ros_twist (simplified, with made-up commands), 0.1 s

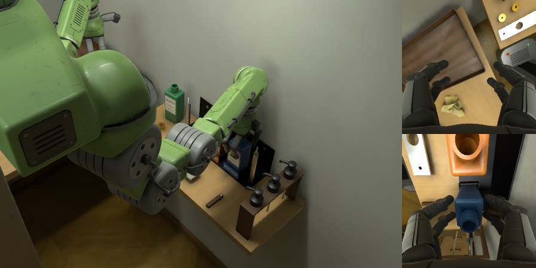R 597 -58 115, 0 0 -100, 100 0 0, 55, tips 18 -35 146, 18 36 146, -18 36 146, -18 -35 146. L 463 482 231, 8 2 -100, -50 -86 -6, 84, tips 18 53 147, 18 -47 147, -18 -47 147, -18 47 147. Base. Camera -161 -617 1089, 51 49 -71, 73 -69 5

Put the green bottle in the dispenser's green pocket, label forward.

right_twist: {linear: {x: 0.001, y: 0.001, z: 0.103}, angular: {x: 0.00, y: 0.00, z: 0.00}}
right_gripper: {position: 0.056}
right_thumb: {thumb_x: 0.000, thumb_y: 0.000, thumb_z: 0.000}
right_index: {index_x: 0.000, index_y: 0.000, index_z: 0.000}
right_middle: {middle_x: 0.000, middle_y: 0.000, middle_z: 0.000}
right_ring: {ring_x: 0.000, ring_y: 0.000, ring_z: 0.000}
left_twist: {linear: {x: 0.130, y: -0.200, z: -0.044}, angular: {x: 0.16, y: -0.12, z: -0.87}}
left_gripper: {position: 0.070}
left_thumb: {thumb_x: 0.000, thumb_y: -0.028, thumb_z: 0.000}
left_index: {index_x: 0.000, index_y: -0.018, index_z: 0.000}
left_middle: {middle_x: 0.000, middle_y: -0.018, middle_z: 0.000}
left_ring: {ring_x: 0.000, ring_y: 0.018, ring_z: 0.000}
cmd_vel: {linear: {x: 0.000, y: 0.000}, angular: {z: 0.00}}
